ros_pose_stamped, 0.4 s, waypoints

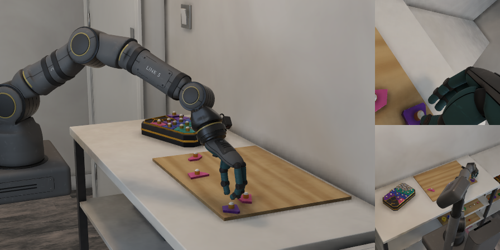R 440 -482 51, 0 0 -100, 23 -97 0, 17, tips 13 24 105, 18 55 106, 3 54 105. Base. Camera -118 -1612 513, 36 90 -24, 93 -38 -1
pose: {position: {x: 0.4404, y: -0.4825, z: 0.0506}, orientation: {x: 0.993, y: 0.117, z: -0.002, w: 0.002}}
gripper: {position: 0.0173}
thumb: {thumb_x: 0.0126, thumb_y: 0.0244, thumb_z: 0.1048}
index: {index_x: 0.0179, index_y: 0.0545, index_z: 0.1057}
middle: {middle_x: 0.0033, middle_y: 0.0541, middle_z: 0.1051}
base: {forward: 0.0000, left: 0.0000, turn_left: 0.000}

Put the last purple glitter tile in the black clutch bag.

pose: {position: {x: 0.4420, y: -0.4806, z: 0.0276}, orientation: {x: 0.993, y: 0.117, z: -0.002, w: 0.002}}
thumb: {thumb_x: 0.0127, thumb_y: 0.0248, thumb_z: 0.1048}
index: {index_x: 0.0179, index_y: 0.0542, index_z: 0.1057}
middle: {middle_x: 0.0033, middle_y: 0.0543, middle_z: 0.1052}
base: {forward: 0.0000, left: 0.0001, turn_left: 0.000}
